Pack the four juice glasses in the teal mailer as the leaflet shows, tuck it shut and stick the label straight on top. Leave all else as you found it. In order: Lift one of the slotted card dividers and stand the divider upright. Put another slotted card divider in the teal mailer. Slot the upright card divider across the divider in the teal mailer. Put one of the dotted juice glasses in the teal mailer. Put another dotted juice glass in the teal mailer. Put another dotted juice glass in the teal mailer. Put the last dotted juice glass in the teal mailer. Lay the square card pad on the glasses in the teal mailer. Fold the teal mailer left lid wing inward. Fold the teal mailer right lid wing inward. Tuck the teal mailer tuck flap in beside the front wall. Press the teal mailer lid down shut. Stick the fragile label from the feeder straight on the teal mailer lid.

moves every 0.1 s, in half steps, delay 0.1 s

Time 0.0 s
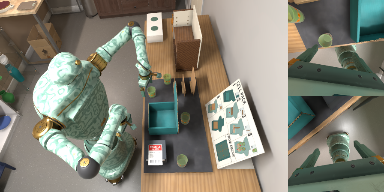C555 R444759371500600499463499407110e422696303 L476755442500600500462500407110e461687511

hold
R498494500 L498494500
R498484500e496472504 L498484500e500498502
R498472500e492450505 L498470500e498490504
R498460502e489442507 L498460502e496480504
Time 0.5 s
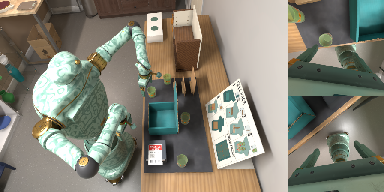C555 R444757371500600499463499407110e422694303 L476753441500600500462500407110e461686511

R498448502e487438507 L498450502e494472504
R500450500500500498500e487440507 L500452500e496468504
R500456498e490444505 L500456500e496466502
R500458500500500500500e490448505 L500458500e496466500
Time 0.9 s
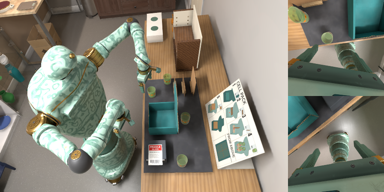C555 R444747371501600499463499407110e419681305 L476743442500600500462500407110e460681512

R500464500e494456506 L498462500e496468502
R498464500e494458506 L498462500e496468502
R498462500e492456505 L500462500e498466502
R500456500e492450505 L500458500e498466498
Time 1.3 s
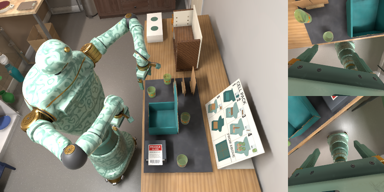C555 R444739371500600499463499407110e417671306 L476735442500600500462500407110e459674512

R500454500e492448505 L498456500e496462500
R500464500e494458506 L498464500e498468500
R498464500e494458504 L500462498e498468500
R500460500e494454506 L500460498e498466500
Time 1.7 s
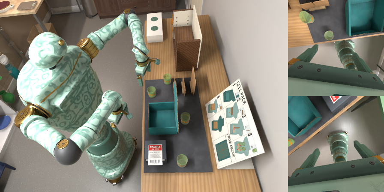C555 R444731371500600499463499407110e416660307 L476726442500600500462500407110e459666512

R500462500e496456506 L500462500e498468500
R498466500e496458506 L498466500e498468500
R498472500e496462504 L500470500e500474500
R500480500e498470504 L500480500e500484500
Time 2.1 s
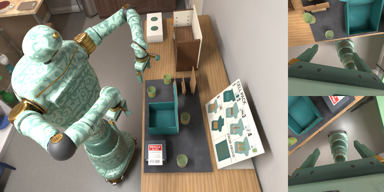C555 R444723371501600499463499407110e415651308 L476719442500600500462500407110e458659511

Re500482504
hold
hold
hold
hold
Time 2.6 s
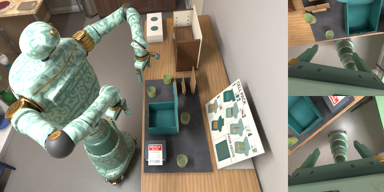C555 R444721371500600499463499407110e414647309 L477717442500600500462500407110e458657511

hold
B502500503
B506500506
B510501510
B513501514
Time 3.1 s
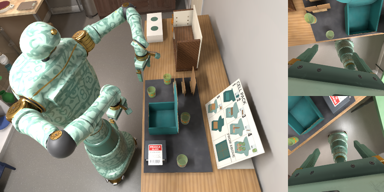C555 R446721371501600499464499407110e416647309 L477717442500600500463500407110e458657512

B516501518
B519502522
B522502525
B525502527
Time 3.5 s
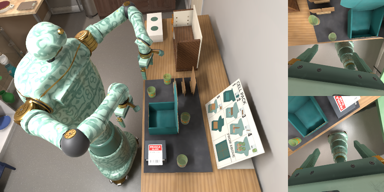C555 R455721374501600499469499405110e428647310 L482717447500600500469500405110e459657514

B526502529
B528502530
B529502532
B529503532
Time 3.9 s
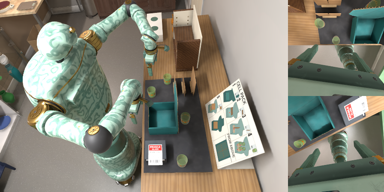C555 R469721378501600499477499403110e447647312 L490717453500600500477500403110e461657519

B530503533
B529503532
B529502532
B527502530
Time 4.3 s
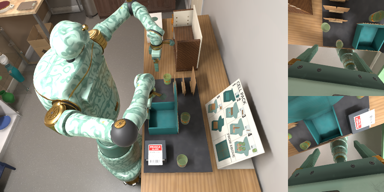C555 R484721385501600499487499401110e468647317 L498717462500600500487500401110e462657524

B525502528
B523502525
B521502523
B518502520
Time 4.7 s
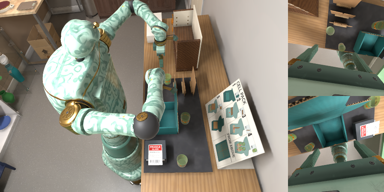C555 R496721391501600499495499400110e486647322 L503717469500600500495500400110e463657528

B515501516
B511500512
B507500508
hold
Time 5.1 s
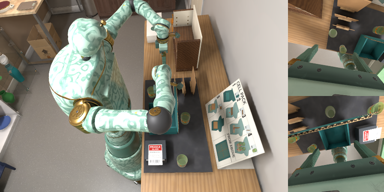C555 R502721395501600499499499400110e496647326 L506717473499600500499500400110e463657531

hold
hold
hold
hold
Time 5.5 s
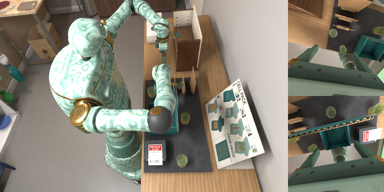C555 R502721396501600499500499400110e498647327 L506717473500600500499500400110e463657531

L484478501
L464456502
L448436500
L438426500
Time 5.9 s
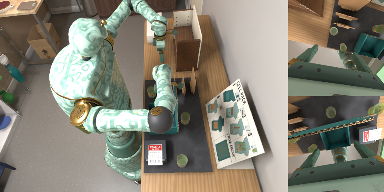C555 R502721396501600499500499400110e497647327 L501711474500600500500500400110e461656533

L436420500
L436420500
L436422502
L434420502
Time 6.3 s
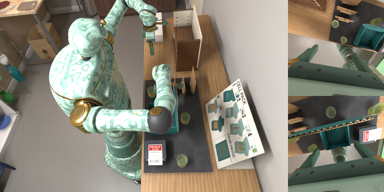C555 R502721396501600499500499400110e497647327 L488694473501600500500500400110e453652535

L434420502
L438422500
L446432500
L456446499
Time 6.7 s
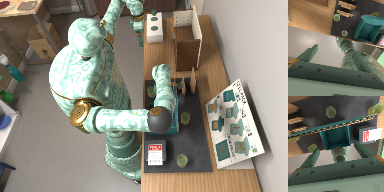C555 R502721396501600499500499400110e497647327 L475678474501600500500500400110e448647536

L474470500
L490490499
hold
hold
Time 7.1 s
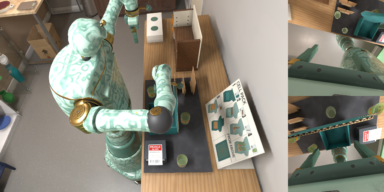C555 R502721396501600499500499400110e497647327 L471672474500600500500500400110e446644536

hold
L498500498
L499500492496500502500
L497502486492500503500
L495504482488500505500
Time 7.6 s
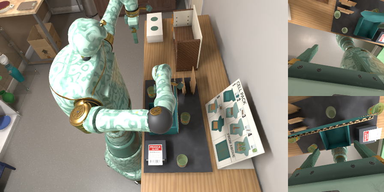C555 R502721396501600499500499400110e497647327 L471672473499600499500499400110e447644536

L494506476486500505500e496502502
L492504467482498507500
L489502461475496510500
L487500453471494514500
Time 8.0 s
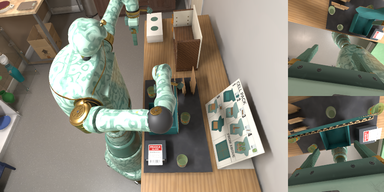C555 R502721396501600499500499400110e497647327 L470673468495599488501488401110e447645536

L486496447467492516500
L480488439463488520500
L477480432456484525500
L477468428454480531500
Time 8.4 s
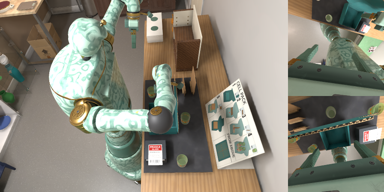C555 R502721396501600499500499400110e497647327 L467673457486593465509466406110e447648537

L479456426451476537500
L483440427447472545500
L489424429444468552500
L500410436444462562500e492526505
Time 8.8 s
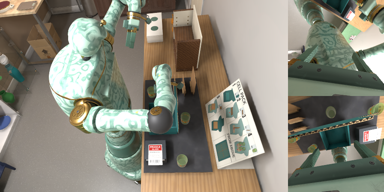C555 R502721396501600499500499400110e497647327 L462664441473570433536443426110e447652538

L516400445445460570500e493530508
L535392458444458580500e491530507
L556390474446456587500e487524507
L579394491447454595500e485522507
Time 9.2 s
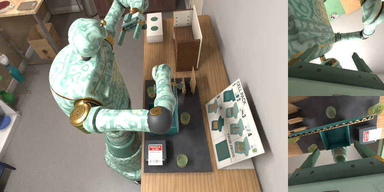C555 R502721396501600499500499400110e497647327 L466644429474523406580451466110e446657539

L600408509447456601500e483520507
L619426526447456607500e486518505
L630448541448458611500e486516505
L631470553450462615500e488512505
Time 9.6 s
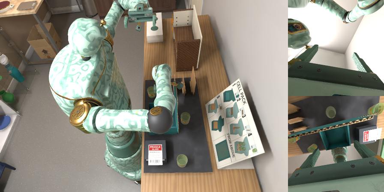C555 R502721396501600499500499400110e497647327 L486625430507478403599514504110e443661540

L622494558450466613500
L610514558450470611500
L593534552455474607500
L573546549455476605500
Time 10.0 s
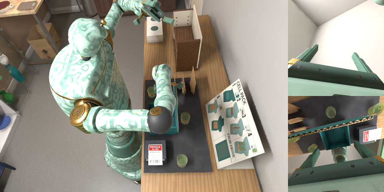C555 R502721396501600499500499400110e497647327 L511623442553471421554584505110e442664540

L549558539459478601500
L530568532461480596500
L512574525466482592500e508500501
L497576518472484586500e510502499
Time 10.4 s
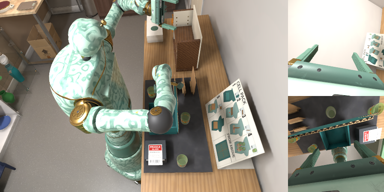C555 R502721396501600499500499400110e497647327 L523635451577498437484596478110e442663540

L481578513476484585500e512502499
L469574510483484577500e510500499
L457570507487486571500e508500497
L451564507491488568500e506500498
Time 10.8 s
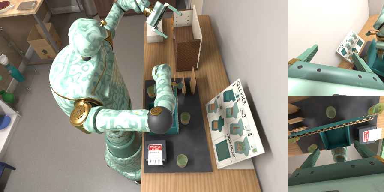C555 R502721396501600499500499400110e497647327 L520651454575534444438565457110e443664540

L447556508496490560500e508500497
L445548508498492554500e508502497
L445542508501492548500e508502497
L449532509503494542500e508500497
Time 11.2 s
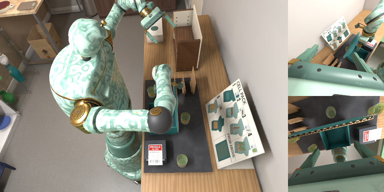C555 R502721396501600499500499400110e497647327 L509664456558561447420530448110e444664540

L453526509504496536500e508500497
L457522509504496530500e506500498
L463518508504496524500e506500498
L470512506505498520500e506500498
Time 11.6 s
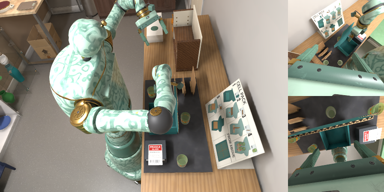C555 R502721396501600499500499400110e497647327 L499670458542576450417509444110e445664540

L476508506505500516500e506500498
L484506505503500510500e504500498
L492504501502500506500e502500498
Le502502496
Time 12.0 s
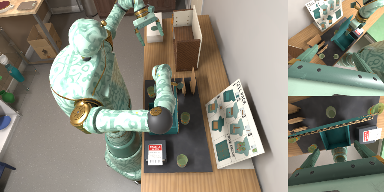C555 R502721396501600499500499400110e497647327 L493672459533581452418501443110e445664540

L498498500
hold
hold
R487484481
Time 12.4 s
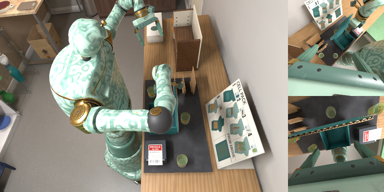C555 R502721396501600499500499400110e497647327 L493672459532582453418500443110e446664539

R475468460
R464452443 L498500498
R456444435
R453442431
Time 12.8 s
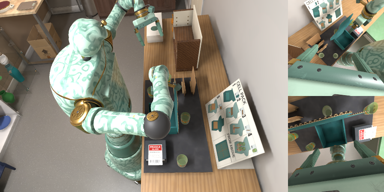C555 R498715389501600500500500400110e494643319 L493672459532582452417500444110e445664539

R453442429
R455440429
R453438427
R451440427
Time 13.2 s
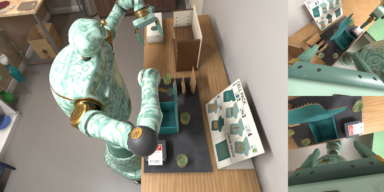C555 R488703374502600500500500400110e483637303 L493672459532582452417500444110e445664539

R453440427
R453438429
R453438429
R453440429
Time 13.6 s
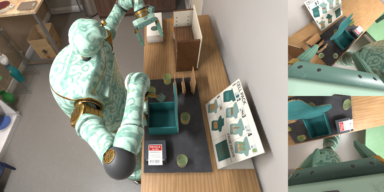C555 R478691358502600500500500400110e467634287 L493672459532582452417500444110e445664539

R453442429
R458450437
R467460452
R482476475
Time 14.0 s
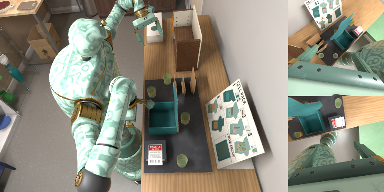C555 R469679344502600500500500400110e450638276 L493672459532582452417500444110e445664539

hold
R500498500
hold
hold
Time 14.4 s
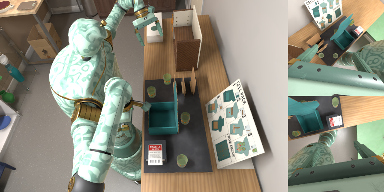C555 R467676341501600500500500400110e447639274 L493672459532582453417500443110e445664539

hold
R498500502502500502500
R498502506504502502500
R497502510506502504500
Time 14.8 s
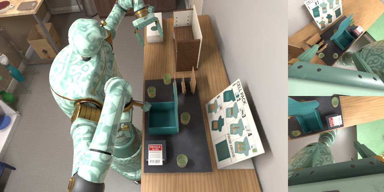C555 R466676341500600500500500400110e447639274 L493672459532582453417500444110e445664539

R495502512506502506500
R495502516508504507500
R493502520511504509500
R490502523513506511500e514514499
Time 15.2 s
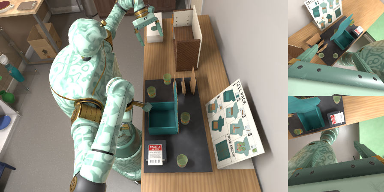C555 R466677344496600504497504400110e448639274 L493672459532582453417500444110e445664539

R490502525513506513500e518516499
R488500527515508515500e516518499
R486498531519510519500e514520499
R486496533521510521500e516524499
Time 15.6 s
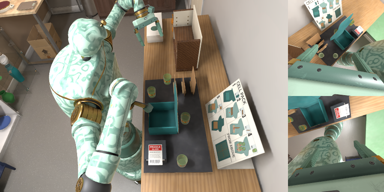C555 R464677349488598514492513401110e451642274 L493672459532582453417500444110e445664539

R486494535520512523500e518526499
R483492537520514525500e518528499
R483486539522516528500e516530499
R483482541524518532500e514536497
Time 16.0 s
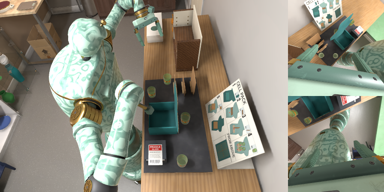C555 R460676356473592530480525405110e455647274 L493672459532582453417500444110e445664540

R483478541526518536500e514536501
R485470539525520540500e512540499
R487464537525522542500e510544499
R492460536525524546500e508546499
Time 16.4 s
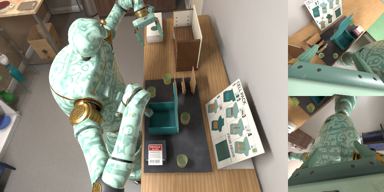C555 R457671365457576549460533415110e458655274 L493672459532582453417500443110e445664540

R498452534525524552500e504546498
R504446528524524556500e502550498
R512442523524526560500e498550500
R521440517524526564500e492552497
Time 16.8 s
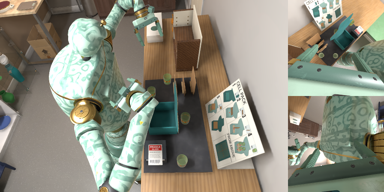C555 R456662372445548569435526429110e460664274 L493672459532582453417500444110e445664540

R531436510523526568500e488552497
R542436503523524572500e484554497
R555438494523524576500e480554499
R565442484523522578500e474552496
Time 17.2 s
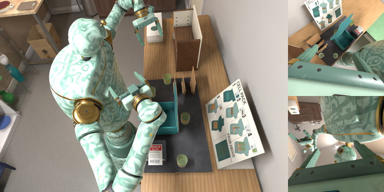C555 R462648375446508584416499446110e458675274 L493672459532582453417500444110e445664540

R576448473523520582500e472550498
R587456464524520584500e466548498
R595468452526518586500e460548497
R600482443526516586500e458542499
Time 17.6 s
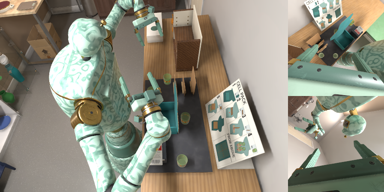C555 R478637370467468589422457456110e452685273 L493672459532582453417500444110e445664540

R605496433528514588500e452538499
R605512423530512588500e450534499
R608530415532510588500e448530498
R604546409534510587500e446526498
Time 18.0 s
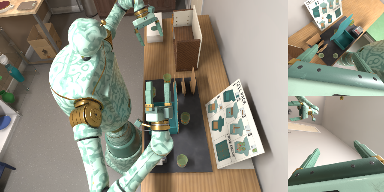C555 R500635357506443582456425451110e442693272 L493672459532582452417500444110e445664540

R597558404538510585500e444520498
R587572398540510585500e442514498
R580580389546512587500e440510500
R575576375556514590500e444506500
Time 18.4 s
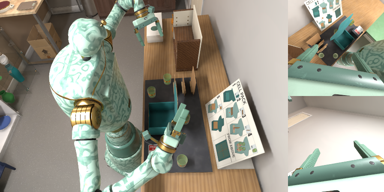C555 R521647337549442565502427432110e430697272 L493672459532582452417500444110e445664540

R561556376564512587500
R541538395565510577500
R526532416559508570500
R512538435548506565500e480508505
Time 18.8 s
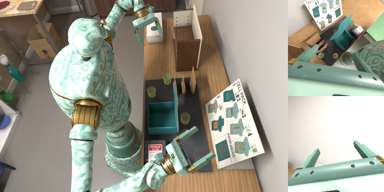C555 R535659312584462539530473409110e421697271 L493672459532582453417500444110e445664540

R501550452530504560500e484504503
R492560467510502557500e488502501
R483562481496498552500e492496499
R477562488487494549500e496492498
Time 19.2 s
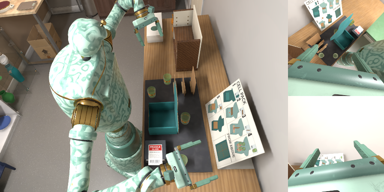C555 R536670302595496531531509405110e417697272 L493672459532582453417500444110e445664540

R468560496483490545500e494486496
R460556499481486543500e494484494
R454548503481482539500e496484494
R450542505482478535500e498486496
